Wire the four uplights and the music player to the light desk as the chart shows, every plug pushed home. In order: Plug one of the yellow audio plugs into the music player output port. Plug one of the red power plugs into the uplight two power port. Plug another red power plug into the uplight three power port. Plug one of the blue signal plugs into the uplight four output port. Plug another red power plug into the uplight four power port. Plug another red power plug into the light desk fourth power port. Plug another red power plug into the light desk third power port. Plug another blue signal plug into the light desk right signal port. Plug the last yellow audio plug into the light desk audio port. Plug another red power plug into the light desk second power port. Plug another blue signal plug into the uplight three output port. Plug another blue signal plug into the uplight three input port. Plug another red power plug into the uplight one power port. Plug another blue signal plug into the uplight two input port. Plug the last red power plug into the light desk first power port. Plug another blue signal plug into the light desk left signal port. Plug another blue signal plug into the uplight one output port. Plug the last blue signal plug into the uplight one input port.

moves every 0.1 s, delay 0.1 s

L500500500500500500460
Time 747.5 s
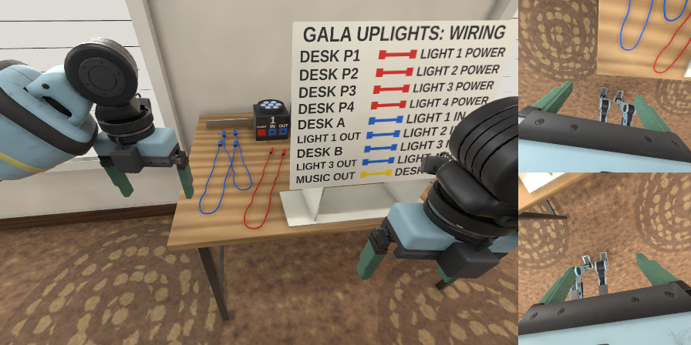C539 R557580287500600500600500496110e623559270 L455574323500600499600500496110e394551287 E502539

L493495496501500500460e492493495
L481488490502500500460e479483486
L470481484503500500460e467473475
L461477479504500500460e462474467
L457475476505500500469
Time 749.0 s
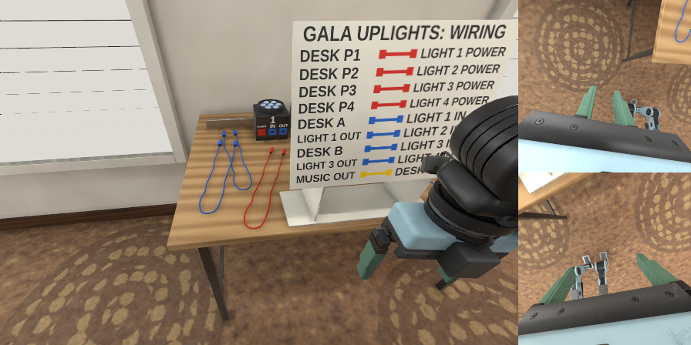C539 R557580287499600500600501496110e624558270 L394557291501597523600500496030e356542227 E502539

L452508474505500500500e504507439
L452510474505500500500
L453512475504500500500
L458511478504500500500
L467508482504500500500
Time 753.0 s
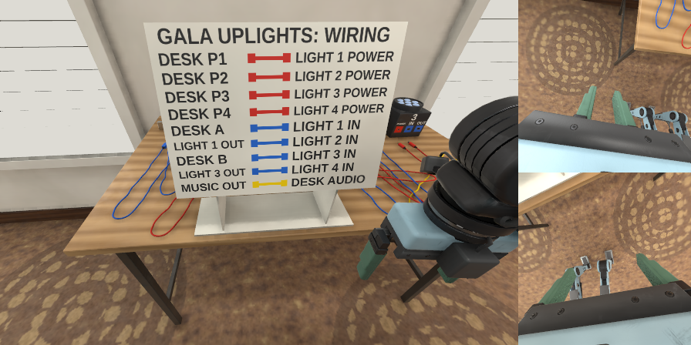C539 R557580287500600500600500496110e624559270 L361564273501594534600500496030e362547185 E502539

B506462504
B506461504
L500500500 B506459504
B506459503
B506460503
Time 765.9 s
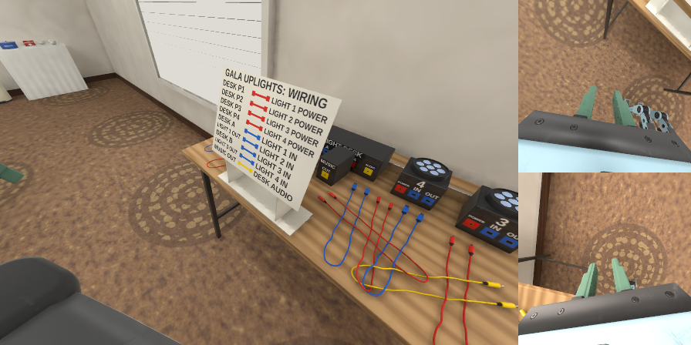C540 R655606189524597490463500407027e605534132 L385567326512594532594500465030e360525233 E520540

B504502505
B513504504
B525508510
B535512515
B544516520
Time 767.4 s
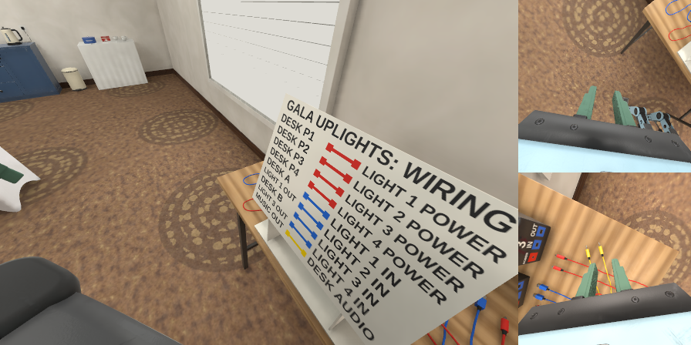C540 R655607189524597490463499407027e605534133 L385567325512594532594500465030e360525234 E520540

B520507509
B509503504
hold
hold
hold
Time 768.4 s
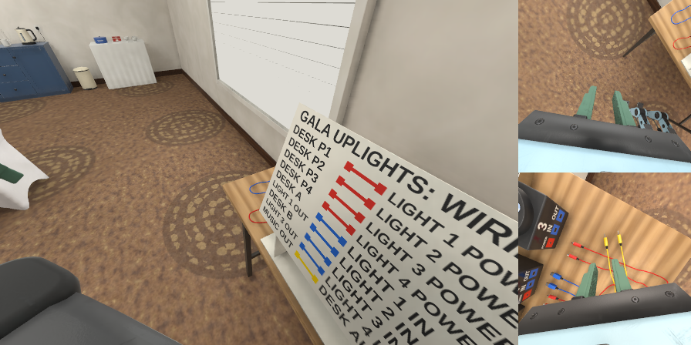C540 R655607189524597490463500407027e605534131 L385567326512594532594500465030e360525234 E520540

E479503
E451505
E419508
E388511
E365514
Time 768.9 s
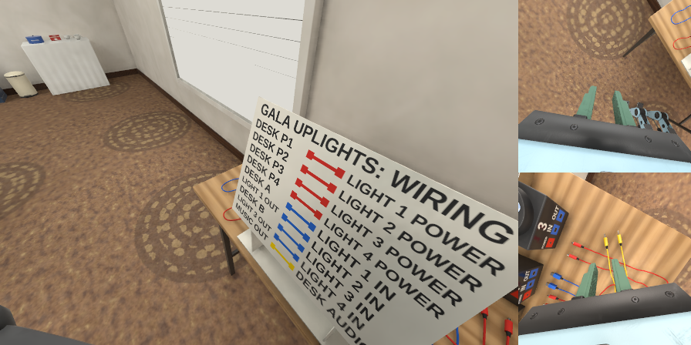C542 R660606234526597497491500400027e629533165 L363566289502594534600500493030e365524193 E504542

E349516
E345516
E350515
E365514
E390511
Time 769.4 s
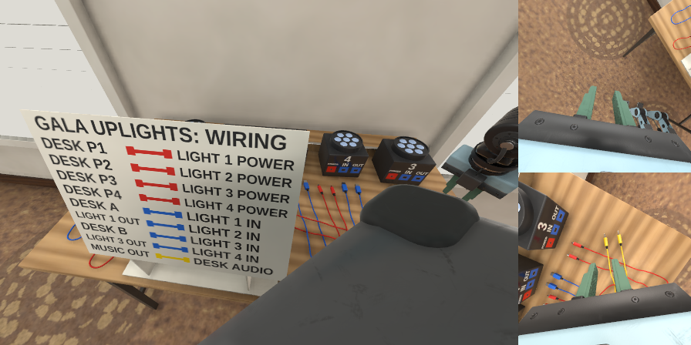C547 R610604347520597517565500424027e638532276 L364565172477594525574500567030e434523107 E458546

E422508
hold
hold
hold
hold
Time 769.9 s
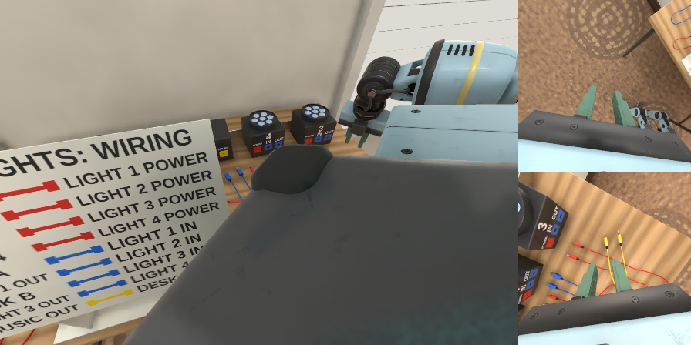C548 R575604372515597522583500445027e621531311 L385564137471594518554500584030e470522093 E442548

hold
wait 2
R503514503500501500500
R506529506500502500500
R508541509500502500500e496510513
R509546511500502500500e495513515
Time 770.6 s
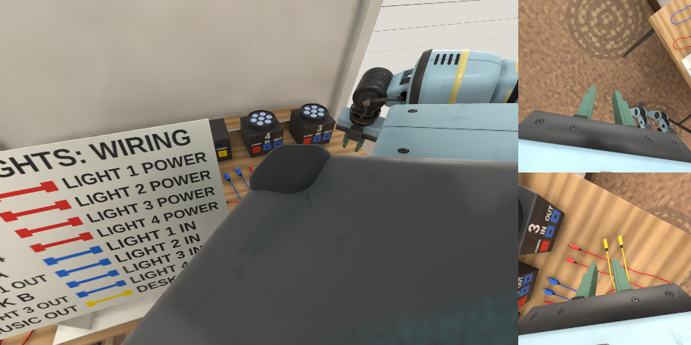C548 R577615374515597521582500443027e620533315 L385564137471594518554500584030e470522093 E442548

R508540509500502500500e495511514
R506530506500502500500e496508511
R503516503
hold
hold
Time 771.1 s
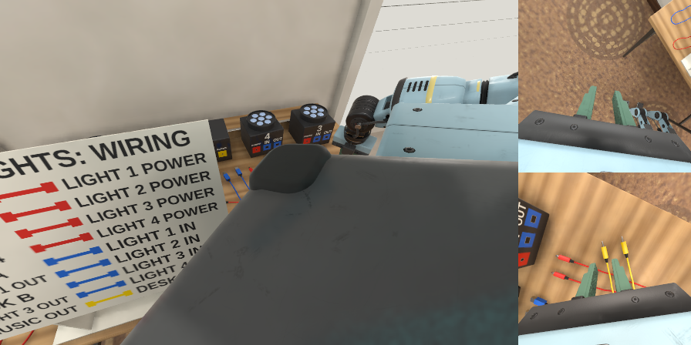C548 R580629377516597520580499441027e618537320 L385564137471594518554500584030e470522093 E442548

hold
hold
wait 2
R503510504
R506522507
R506529508501500501500e494509511
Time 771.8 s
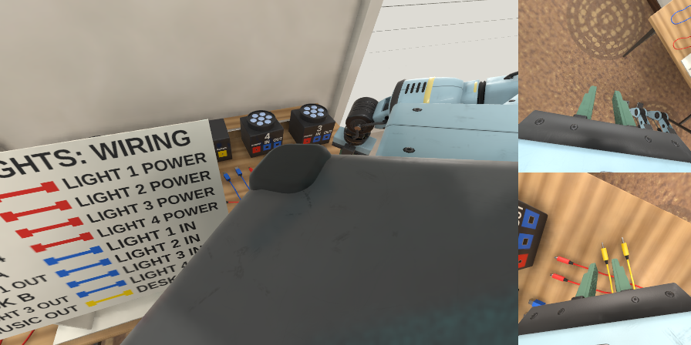C548 R581633379516597520580499441027e616538322 L385564137471594518554500584030e470522093 E442548

R505529506e493511512
R503525504e494509510
R501518502
R500509500
R500503500
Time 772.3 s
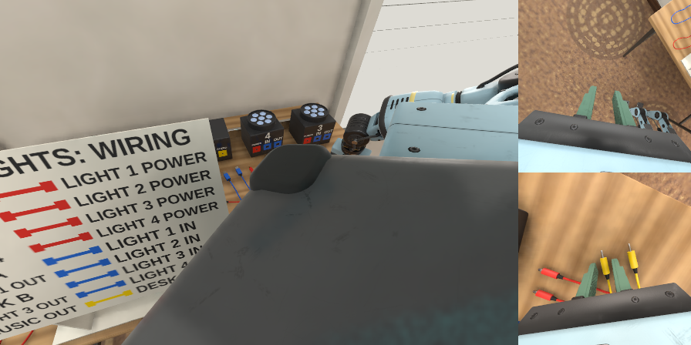C548 R583643381515597521580501440027e614541326 L385564137471594518554500584030e470522093 E442548

hold
hold
R500503500499500500473
hold
hold
hold
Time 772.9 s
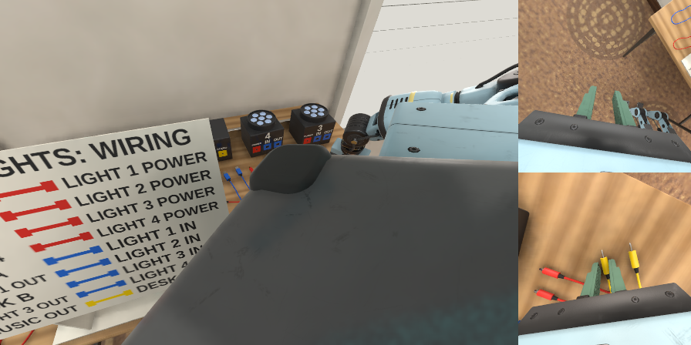C548 R583643381515597521580501440011e614541327 L385564137471594518553500584030e470522093 E442548

hold
hold
hold
hold
hold
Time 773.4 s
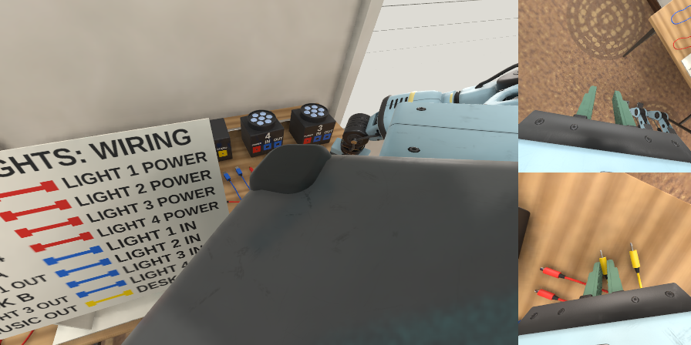C548 R582643381514597521580501441010e614541327 L385564137471594518554500584030e470522093 E442548

hold
hold
hold
R503489495
R506477490500501500500
R514475478501503501500e518487468
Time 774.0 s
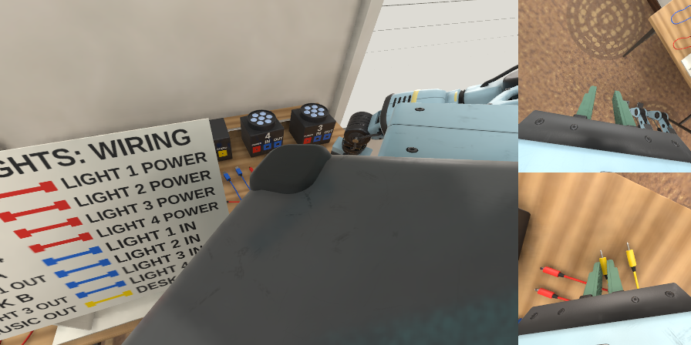C548 R583638379515597521580501440010e616539323 L385564137471594518554500584030e470522093 E442548

R524479465500504500500e520485459
R526481457499503499500e518482455
R519480458
R495474475499496500500
R472469495498491501500
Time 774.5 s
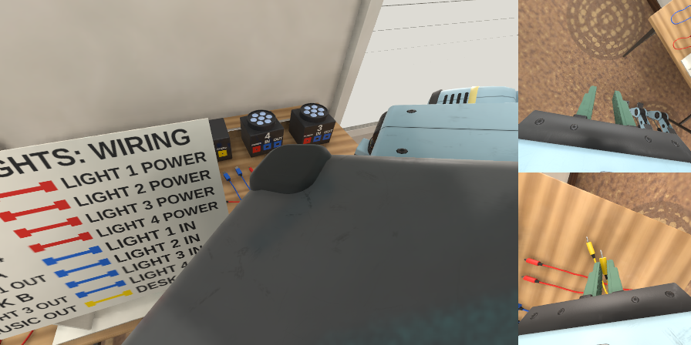C548 R592628361516597520578501437010e623531305 L385564137471594518554500584030e470522093 E442548

R458470509498489501500e494494516
R453472515499487501500e492501523
R450475515499486500500e490504529
R449479512499486500500e487506533
R446485507499485501500e484508535
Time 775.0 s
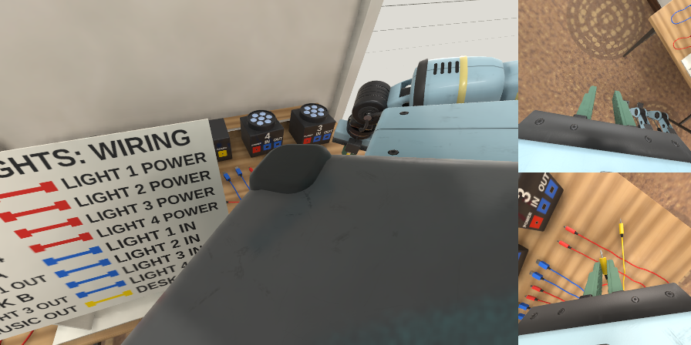C548 R569613366510597521590500457010e620528312 L385564137471594518554500584030e470522093 E442548

R444492503500483501500e480511537
R443499497500483500500e479514538
R444503494500483500500
R443505493500482501500
R444505492500483501500
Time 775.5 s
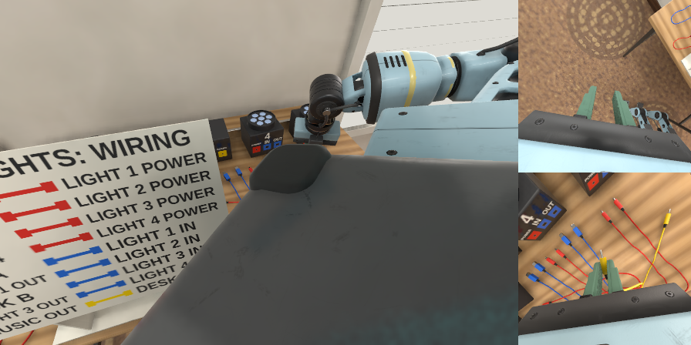C548 R539611366503597523599500487010e609535332 L385564137471594518554500584030e470522093 E442548

R444505491500484500500
R445506490500485500500
R447506488500487501500
R450505485501490501500
R454504483501493501500
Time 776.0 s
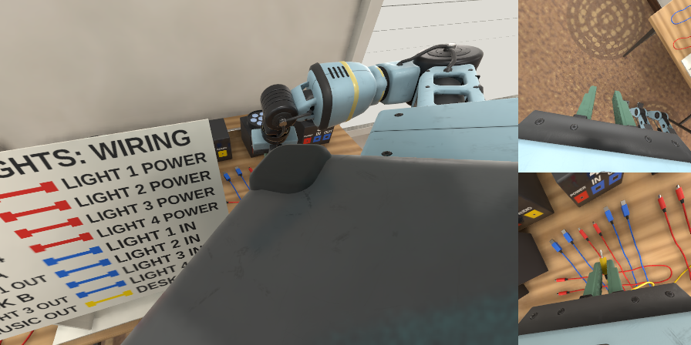C548 R508614360496597523599500516010e584547353 L385564137471594518553500584030e470522093 E442548

R456504481501496500500
R458504481501498500500
R458504480501498501500e453515512
R459503480
R460503480501499501500
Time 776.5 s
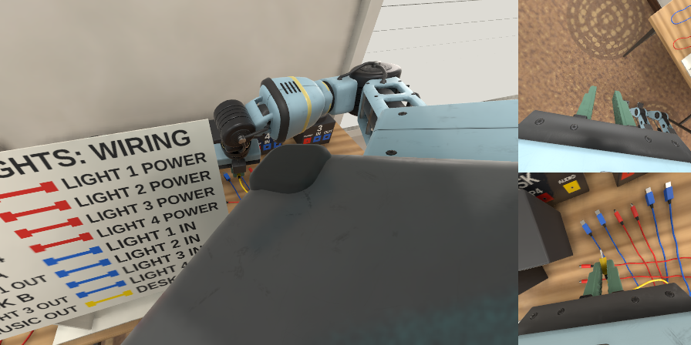C548 R484616350494597524598500521010e559557361 L385564137471594518553500584030e470522093 E442548

R459504480502499500500
R460504481502499500500
R465503482501499501500
R472502485
R485501492500499501500
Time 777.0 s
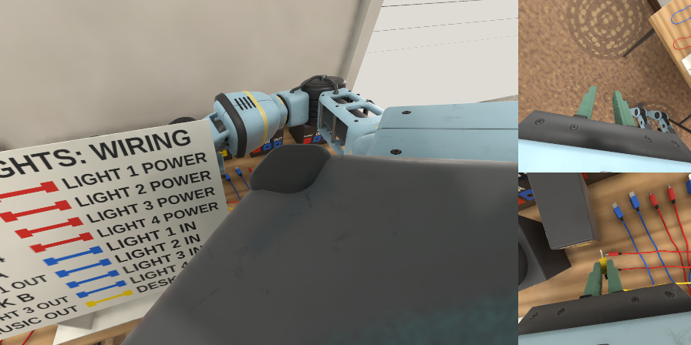C548 R466618341494596527597500523010e539563361 L385564137471594518553500584030e470522093 E442548

hold
hold
R500500500
hold
hold
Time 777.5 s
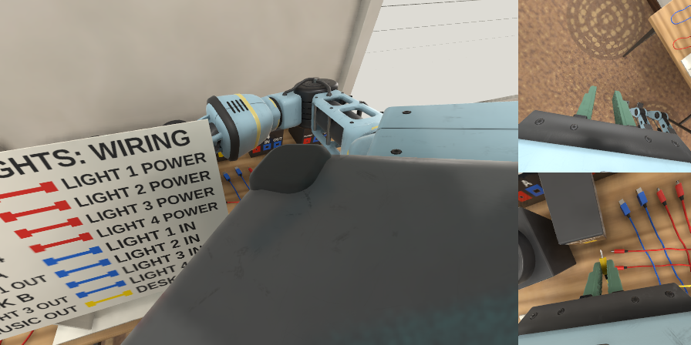C548 R464618340493596526597501523010e535564360 L385564137471594518554500584030e470522093 E442548

hold
hold
R500500500500500499500
hold
hold
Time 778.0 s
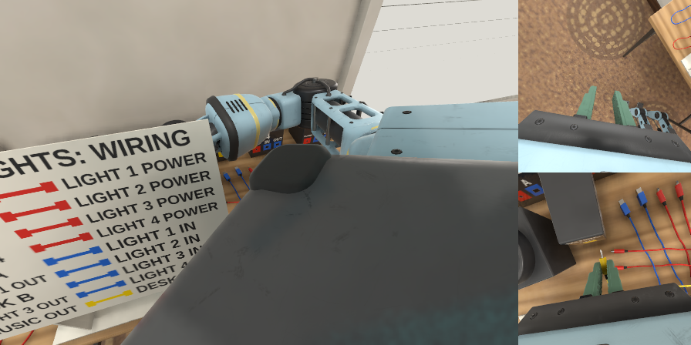C548 R464618340494596526597500523010e534564360 L385564137471594518554500584030e470522093 E442548

hold
hold
R495510501
R488521501
R484530502
R483532503
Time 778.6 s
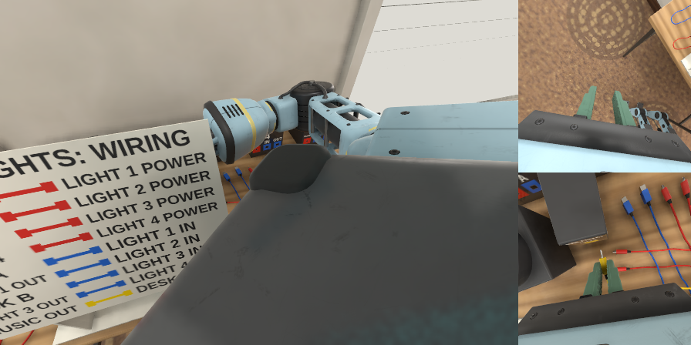C548 R460624341494596526597500523010e531567359 L385564137471594518553500584030e470522093 E442548

R487529505
R492522507
R496512507
R499504506
R499500506500501500500
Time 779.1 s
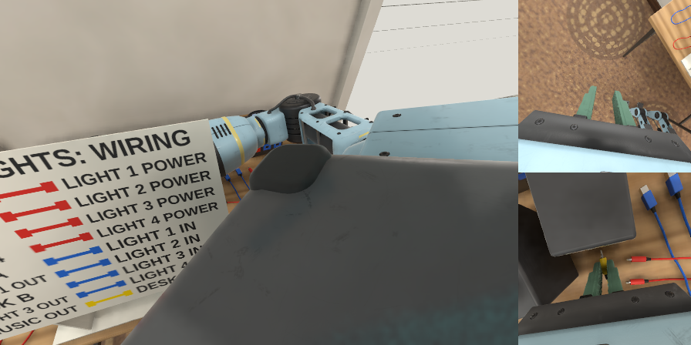C548 R455635344494596527597500523010e528571357 L385564137471594518554500584030e470522093 E442548

R499499506
R499500505
hold
hold
hold
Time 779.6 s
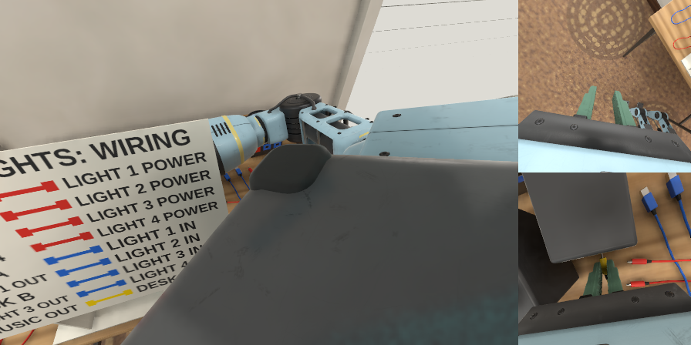C548 R455636345494596526597500523010e528571358 L385564137471594518554500584030e470522093 E442548

R499500503
R499500502
hold
R499500502
R499499502
R500498502
R501499502
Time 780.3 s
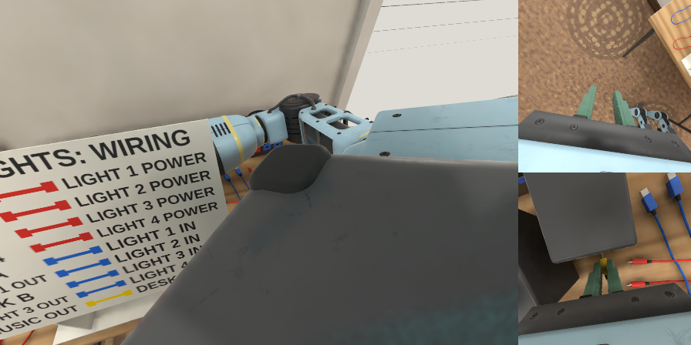C548 R455635345494596526597500523010e528571357 L385564137471594518554500584030e470522093 E442548

hold
R501501501
R502502501500500500500
R501503500
hold
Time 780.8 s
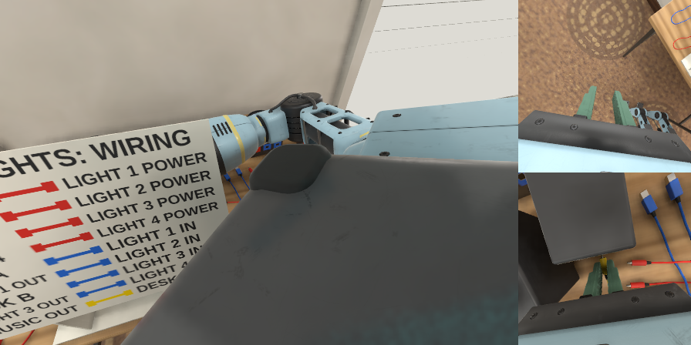C548 R455635346493596527597500523010e529571358 L385564137471594518554500584030e470522093 E442548

R500504500
hold
R499504500
R498503500
R498502499
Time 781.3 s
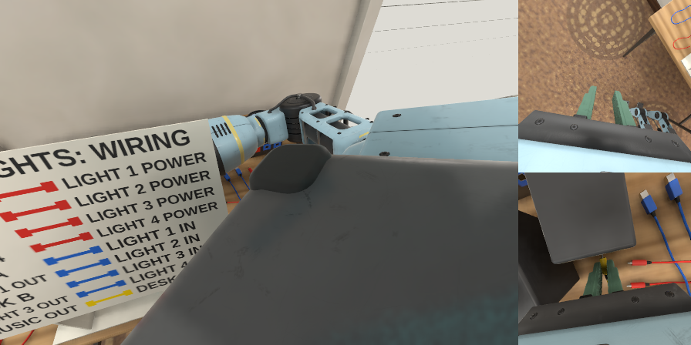C548 R455635346494596527597500523010e528571357 L385564137471594518554500584030e470522093 E442548

hold
R498501499
R499500500
hold
R500500500
R500501500
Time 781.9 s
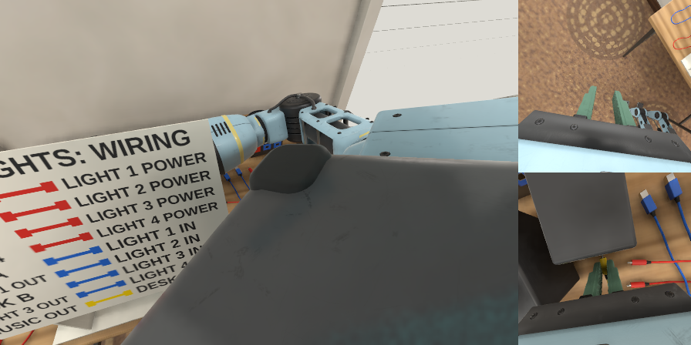C548 R455635345494596527597500523010e528571357 L385564137471594518554500584030e470522093 E442548

R500502500
R499502501
R499502502
R499502503
hold
hold
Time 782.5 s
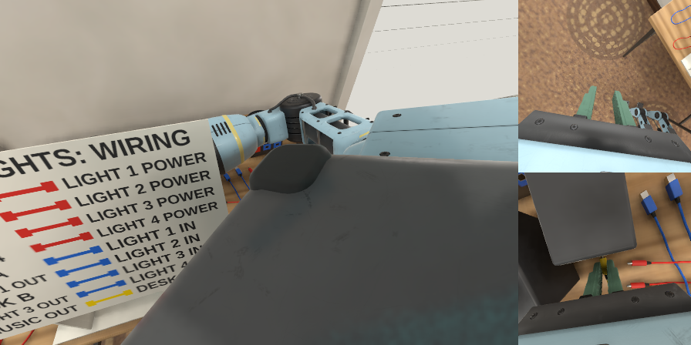C548 R455635346494596527597500523010e528571358 L385564137471594518553500584030e470522093 E442548

hold
R499501505
R499500508e501495502
R498500510
R498500510
hold
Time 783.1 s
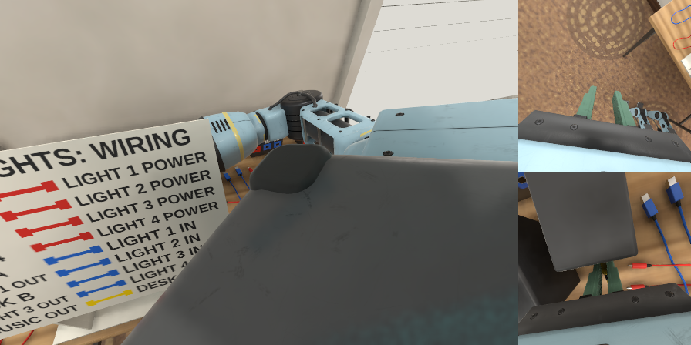C548 R455635348494597525597500523010e529570358 L385564137471594518554500584030e470522094 E442548

R499500508
R499500506
hold
hold
R498500509
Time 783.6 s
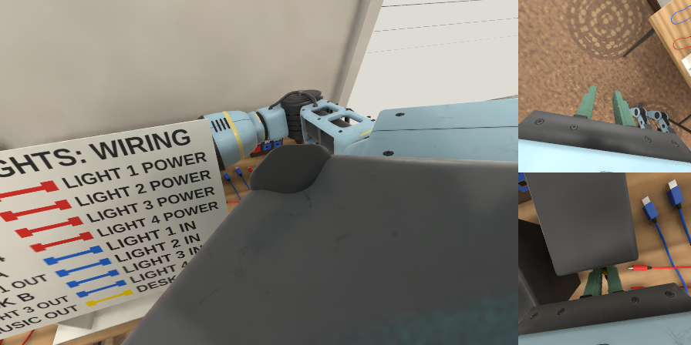C548 R455635349494597525597500523010e529570358 L385564137471594518553500584030e470522093 E442548

R497500513
R497500516
R497500515
hold
hold
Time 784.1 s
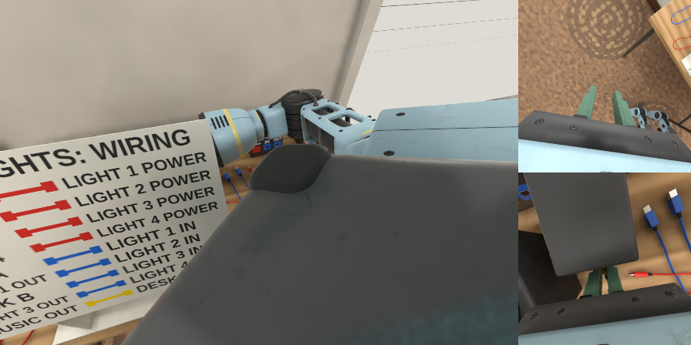C548 R454635352494597525597500523010e529569359 L385564137471594518553500584030e470522094 E442548

R498500508
hold
hold
R499500503
R501500499
R501500498
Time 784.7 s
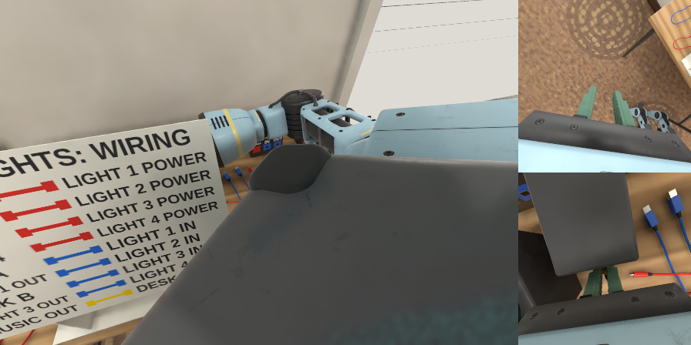C548 R454635352494596526597500523010e529569358 L385564137471594518554500584030e470522093 E442548

hold
hold
R501500499500500500515
R500500500500500500512
R500500501
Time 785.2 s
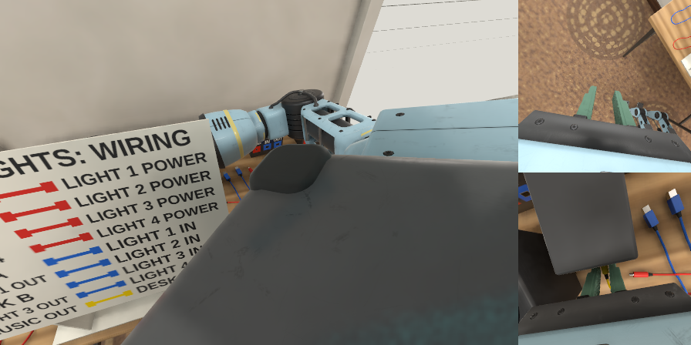C548 R454635352493596527597500523023e529569358 L385564137471594518554500584030e470522093 E442548

R500498500
R502487498
R505474496500500500505
R511463498
R518458500
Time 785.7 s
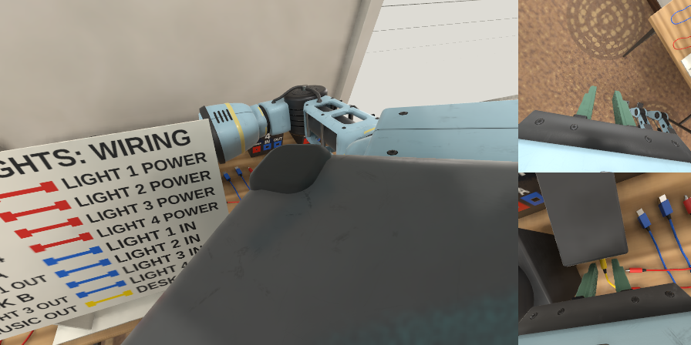C548 R456625351493596527597500523027e532565360 L385564137471594518554500584030e470522093 E442548

R527458503499499499500
R534463505
R542473507499499499500
R548485507498499499500
R551493508498499499500
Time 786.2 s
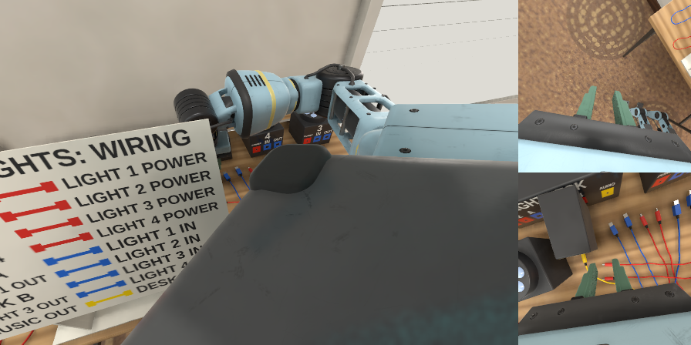C548 R476608353494597525597500525027e552556362 L385564137471594518554500584030e470522093 E442548

R552496508498499499500
R553497508498499499500
R552497508498499499500
R551497507499499499500
R552497507499499499500
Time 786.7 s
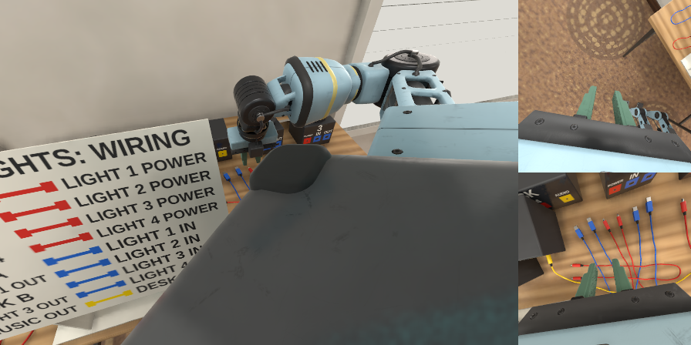C548 R504606356494597522596500527027e582547354 L385564137471594518554500584030e470522093 E442548

R552497507498498499500
R552497507e550481463
R552496508498499499500e545484460
R552497508498499499500e541484457
R553498507498499499500e535484455
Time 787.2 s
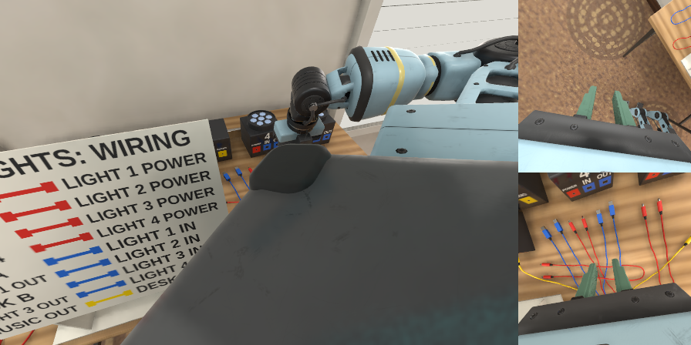C548 R532605360494598519596500529027e608537334 L385564137471594518554500584030e470522093 E442548

R550498506498499499500e529486457
R542498506498499499500e521490465
R530499504
R516500502
R505500501
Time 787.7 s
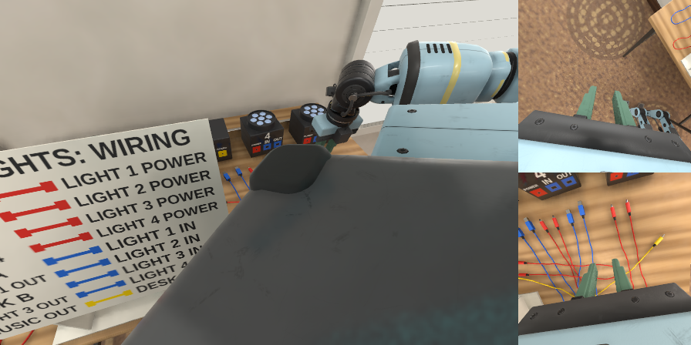C548 R550604362494598517595500530027e618532318 L385564137471594518554500584030e470522093 E442548

hold
hold
hold
B499496501
B499488503
B499480505
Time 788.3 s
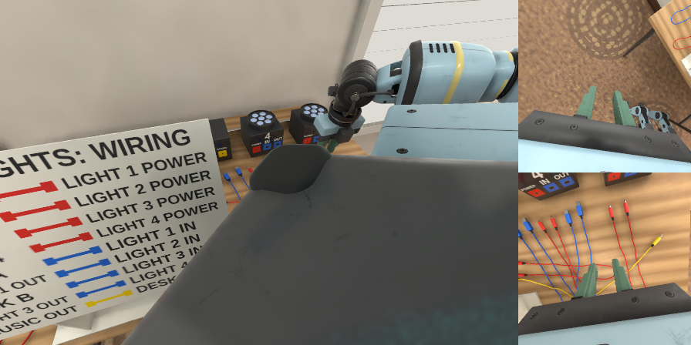C548 R551603362495598517595500530027e619532319 L385564137471594518554500584030e471522094 E442548

B500474507
B499470508
B499468509
B499470508
B499473507
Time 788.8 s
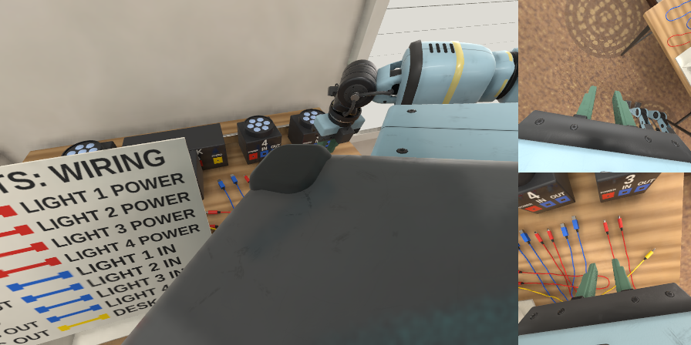C548 R551604362495598517595500530027e619532319 L385564137471594518554500584030e471522094 E442548

B499478506
B500486504
B500494502
hold
hold
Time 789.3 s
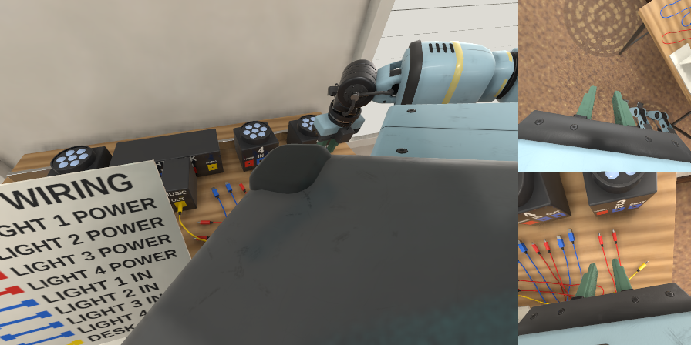C549 R551604362495598516595500530027e618531317 L385564137471594518553501585030e470522093 E442548

hold
hold
R498514504
R495529506
R493541509e489509522
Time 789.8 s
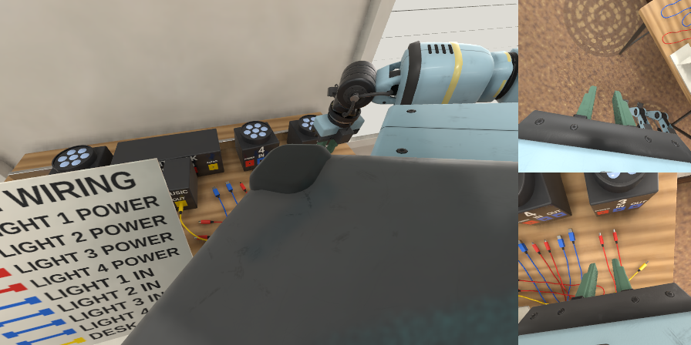C548 R550608363495598517595500530027e616532321 L385564137471594518553500584030e470522093 E442548

R492546511e487513525
R493541509
R495531506500499500500
R498516503
hold
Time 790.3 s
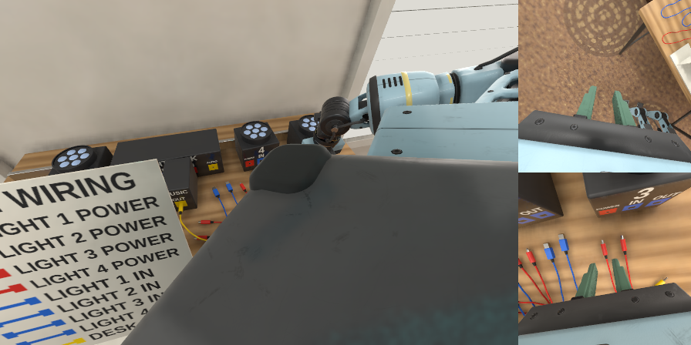C548 R547628367495599516595500531027e610537331 L385564137471594518554500584030e470522093 E442548

hold
hold
hold
R499511503
R499522507
R498529508e489510514
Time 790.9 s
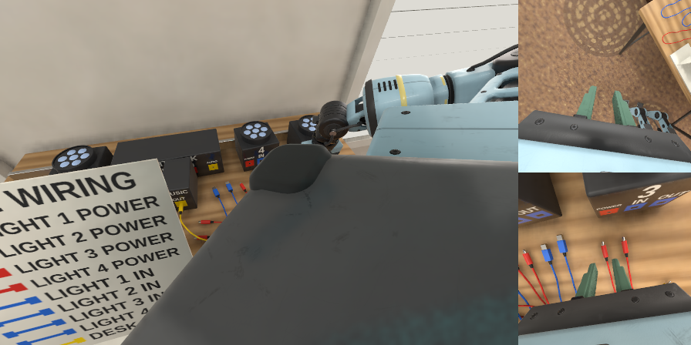C548 R547631369495599516595500531027e608538334 L385564137471594518554500584030e470522093 E442548

R499531507e490511513
R499525504
R500517502
R500509500
hold
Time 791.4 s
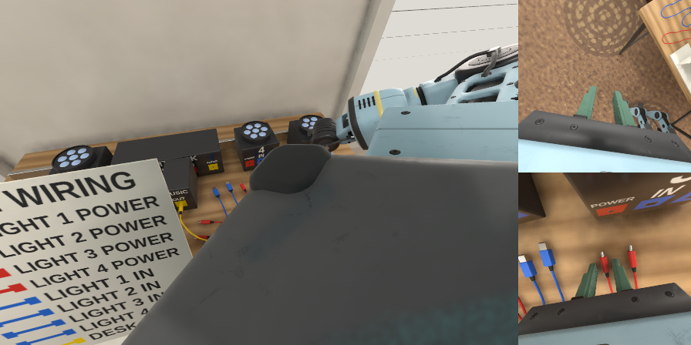C548 R547643371495599516595500531027e604542339 L385564137471594518553500584030e470522093 E442548

R500504500500500500473
hold
hold
R504504501
hold
